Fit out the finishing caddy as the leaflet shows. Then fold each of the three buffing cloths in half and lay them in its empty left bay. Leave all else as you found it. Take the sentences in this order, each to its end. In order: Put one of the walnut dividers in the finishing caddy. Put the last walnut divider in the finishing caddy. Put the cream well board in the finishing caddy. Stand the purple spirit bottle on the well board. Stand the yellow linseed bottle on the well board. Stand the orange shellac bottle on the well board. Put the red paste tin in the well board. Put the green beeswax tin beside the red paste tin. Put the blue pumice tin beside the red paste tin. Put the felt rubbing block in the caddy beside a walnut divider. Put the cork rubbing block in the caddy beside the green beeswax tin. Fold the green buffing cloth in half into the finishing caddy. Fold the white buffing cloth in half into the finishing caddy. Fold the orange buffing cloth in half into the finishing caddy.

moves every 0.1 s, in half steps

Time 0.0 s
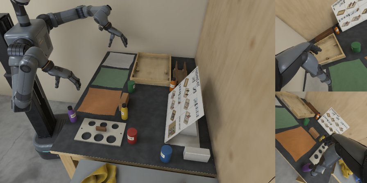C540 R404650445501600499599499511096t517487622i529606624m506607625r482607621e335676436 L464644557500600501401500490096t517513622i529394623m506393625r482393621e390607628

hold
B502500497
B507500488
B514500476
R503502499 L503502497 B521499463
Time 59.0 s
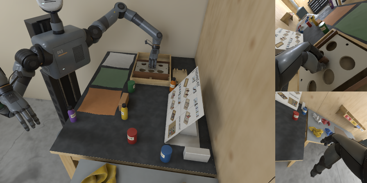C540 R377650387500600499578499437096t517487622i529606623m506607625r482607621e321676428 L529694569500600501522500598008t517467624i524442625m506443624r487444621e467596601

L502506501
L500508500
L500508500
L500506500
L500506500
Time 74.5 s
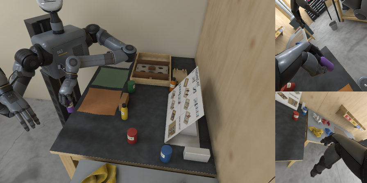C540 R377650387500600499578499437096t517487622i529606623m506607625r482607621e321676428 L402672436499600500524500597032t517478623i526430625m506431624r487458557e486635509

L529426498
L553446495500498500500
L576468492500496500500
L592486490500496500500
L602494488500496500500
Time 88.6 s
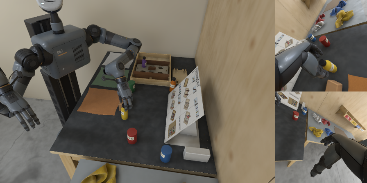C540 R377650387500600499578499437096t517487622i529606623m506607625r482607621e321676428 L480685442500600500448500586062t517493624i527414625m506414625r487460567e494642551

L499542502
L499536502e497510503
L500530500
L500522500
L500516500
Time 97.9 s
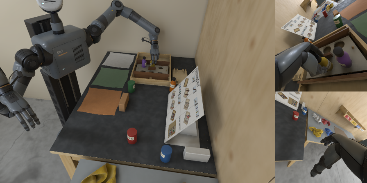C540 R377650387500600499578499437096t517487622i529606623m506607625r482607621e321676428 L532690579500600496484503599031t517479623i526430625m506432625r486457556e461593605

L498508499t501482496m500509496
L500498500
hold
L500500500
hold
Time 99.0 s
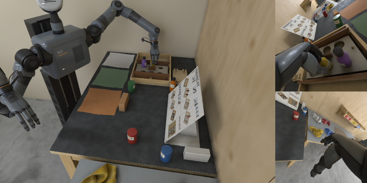C540 R377650387500600499578499437096t517487622i529606623m506607625r482607621e321676428 L532690579500600497484503599033t516480623i526430625m506432624r486457556e461593605

Lt500501500i500498500m500498500
Lt500502500i500498500m500498500
Lt500504500i500495500m500495500
Lt501509500i501490500m500487500r500501504
Lt501507500i501491500r500501505
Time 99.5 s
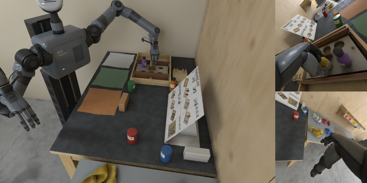C540 R377650387500600499578499437096t517487622i529606623m506607625r482607621e321676428 L532690579500600497484503599045t516485623i526423625m506425625r486457557e461593605

Lr500501505
Lm500498500r500501505
Lr500501505
Lr500501504
Lr500501503
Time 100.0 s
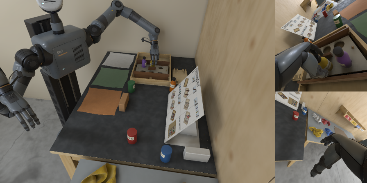C540 R377650387500600499578499437096t517487622i529606623m506607625r482607621e321676428 L532690579500600497484503599056t517490623i527417625m506417625r487459565e461593605

hold
hold
L500490500
L500478500
L499464502
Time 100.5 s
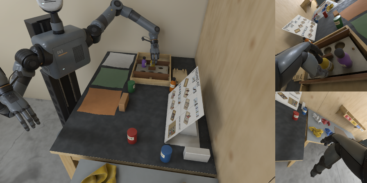C540 R377650387500600499578499437096t517487622i529606623m506607625r482607621e321676428 L532688579500600497484503599056t517490623i527417625m506417625r487460567e460593605

L497450501
L498434499e468490512
L501426498t500502500i500497500m500497500e465494515
L506432487500492500500t500503500e471494511
L510450472500484500500
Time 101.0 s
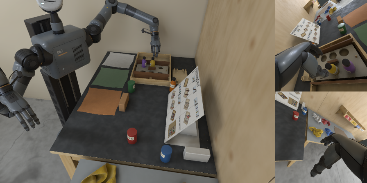C540 R377650387500600499578499437096t517487622i529606623m506607625r482607621e321676428 L532671578500600497482503598059t517491623i527415625m506415625r487460567e452590608

L518472453499474502500
L526492441499466502500
L528502436502464501500
L526502435502464501500
L526500437502462501500
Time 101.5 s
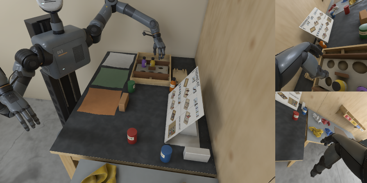C540 R377650387500600499578499437096t517487622i529606623m506607625r482607621e321676428 L539668563500600498454502589062t517492623i527415625m506414625r487460567e452587607

L527502440501462498500
L527502438501464498500
L526502437500464500500
L526502435500462500500
L526502435502462501500
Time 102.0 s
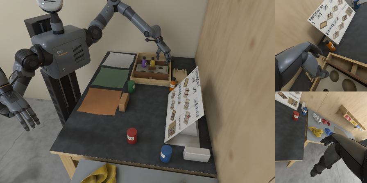C540 R377650387500600499578499437096t517487622i529606623m506607625r482607621e321676428 L547668545500600499424500565062t517493623i527415625m506414625r487460567e458585602

L526502435502464501500
L526502437501464498500
L527502438501464498500
L530502437500464500500
L533504436498468499500
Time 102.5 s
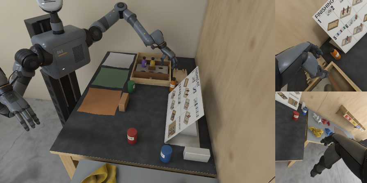C540 R377650387500600499578499437096t517487622i529606623m506607625r482607621e321676428 L555669527500600500407499537062t517493623i527415625m506414625r487460567e470595599

L533506436499472497500
L532510438501476498500
L530512441500480500500
L526514450500486500500
L521516463501490498500
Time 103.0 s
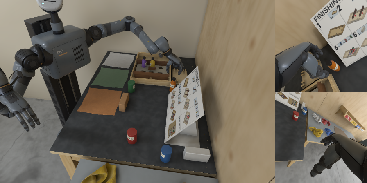C540 R377650387500600499578499437096t517487622i529606623m506607625r482607621e321676428 L564672512500600500402500518062t517493623i527415625m506414625r487460567e484616590

L512522479501492498500
L504526491
L501522498
L500516500
L500510500
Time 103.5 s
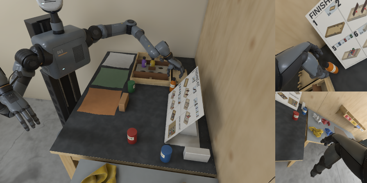C540 R377650387500600499578499437096t517487622i529606623m506607625r482607621e321676428 L565677510501600501401501516062t517493623i527415625m506414625r487460567e486621587

hold
hold
hold
L499508502
L499518502
L500530500
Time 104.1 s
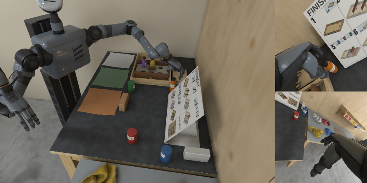C540 R377650387500600499578499437096t517487622i529606623m506607625r482607621e321676428 L565680510501600501401500516062t517493623i527415625m506414625r487460567e486622587

L503536499
L500542500501500503500
L500542500
L500536500
L498528499
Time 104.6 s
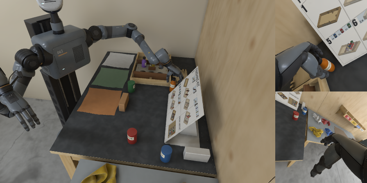C540 R377650387500600499578499437096t517487622i529606623m506607625r482607621e321676428 L565691510499600501401499516062t517493623i527415625m506414625r487460567e486627586

L500520500
L500514500
L500508500
hold
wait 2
Lt500493500i500505500m500506500
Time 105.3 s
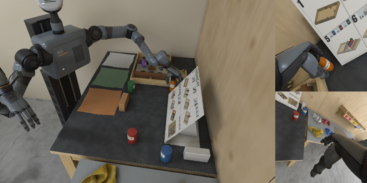C540 R377650387500600499578499437096t517487622i529606623m506607625r482607621e321676428 L565694510499600501401499516062t517493623i527415625m506414625r487460567e486629585

Lt500488500i499511500m500511500
Lt500487500i499512500m500512500
Lt500489500i499512500m500512500
Lt500491500i499506500m500505500
Lt500503500i500505500m500505500
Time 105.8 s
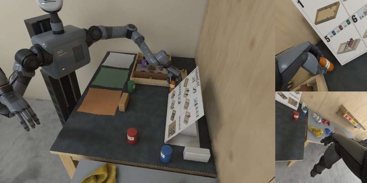C540 R377650387500600499578499437096t517487622i529606623m506607625r482607621e321676428 L565693510500600501401499516035t517480624i526428625m506428625r487460567e486629585

Lt501496499i500503499m500503499r500500499
Lt501488497i499507498m500506498r500500497
Lt502479495i499508498m500507497
Lr500500497
Lt502480496i499510498m500509497r500500497
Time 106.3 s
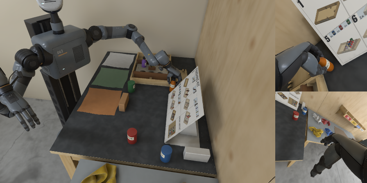C540 R377650387500600499578499437096t517487622i529606623m506607625r482607621e321676428 L565694510499600501401499516032t517478623i526430625m506430624r487460564e486629585

Li499511498r500500497
Lm500510497r500500497
Lr500500497
hold
L500494500r500499498e503488499
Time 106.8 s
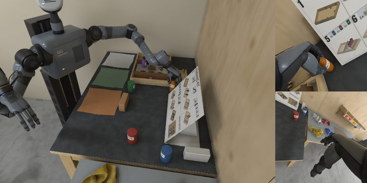C540 R377650387500600499578499437096t517487622i529606623m506607625r482607621e321676428 L565693510500600501401499516032t517478623i526430625m506430624r487460560e486629585

L500486500e502484501
L500474500e498490504
L499462502m500509497r500499498e498486505
L499450502e497476507
L498434499e499470506
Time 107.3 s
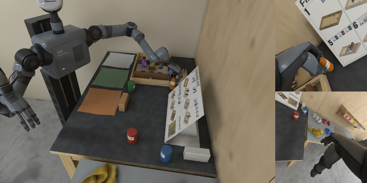C540 R377650387500600499578499437096t517487622i529606623m506607625r482607621e321676428 L565687510500600501401499516032t517478623i526430625m506430624r487458557e486625586

L497426501
L497420507500502500500
L494432528500508500500
L489456559500516500500
L484476580500524500500
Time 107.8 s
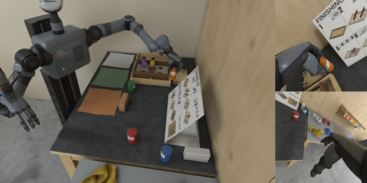C540 R377650387500600499578499437096t517487622i529606623m506607625r482607621e321676428 L564669514500600501402500520032t517478623i526430625m506430624r487458556e482613592

L482490590498528499500
L479498591498532499500
L481500583499534502500
L484500576501534503500
L488500567500534500500
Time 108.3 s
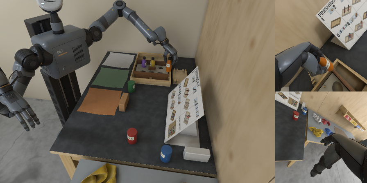C540 R377650387500600499578499438096t517487622i529606623m506607625r482607621e321676428 L558667539500600501413499550032t517478623i526430625m506430624r487458556e467591599

L490500563500534500500
L488500562500536500500
L485500559500536500500
L485500559502536501500
L486502557502538501500
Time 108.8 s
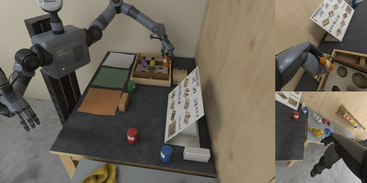C540 R377650387500600499578499437096t517487622i529606623m506607625r482607621e321676428 L555667556501600501434500575032t517478623i526430625m506430624r487458556e462587601

L486502557500538500500
L487502555499536502500
L487500553501534503500
L490502548502530501500
L490504542500526500500
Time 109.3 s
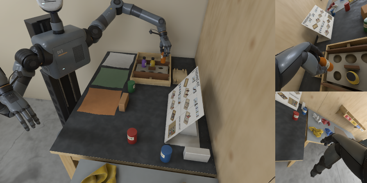C540 R377650387500600499578499437096t517487622i529606623m506607625r482607621e321676428 L551668571500600500461500592032t517478623i526430625m506430624r487458556e462590602

L492512534500522500500
L494524524500514500500
L496536514502508501500
L498540505
L502538501
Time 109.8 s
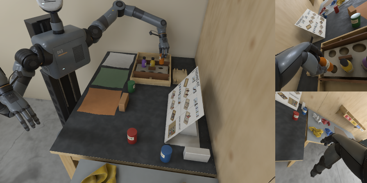C540 R377650387500600499578499437096t517487622i529606623m506607625r482607621e321676428 L550675577500600501472499596032t517478623i526430625m506430624r487458556e466593602

L501534498
L500526500
L497516501
L498510499t501481495r500499500
hold
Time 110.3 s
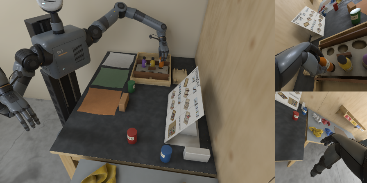C540 R377650387500600499578499437096t517487622i529606623m506607625r482607621e321676428 L550682577500600501472499596032t517478623i526430625m506430624r486458556e468595601

hold
hold
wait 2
L500500500
L500504500499500502500
L500506500500500504500
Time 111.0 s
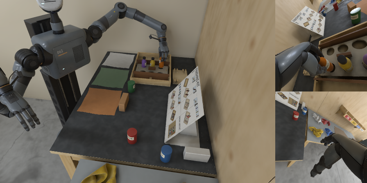C540 R377650387500600499578499437096t517487622i529606623m506607625r482607621e321676428 L550682577499600501472499596032t516478623i526430625m506430624r486457556e468596601

L500508500
L501508498
L500508500
L500508500
L500510500
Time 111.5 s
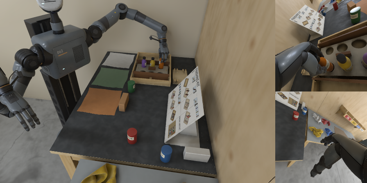C540 R377650387500600499578499437096t517487622i529606623m506607625r482607621e321676428 L550685577498600501472499596032t516478623i526430625m506430624r486457556e469597600

L500510500
L500510500
L500510500
L498510499
L498510499
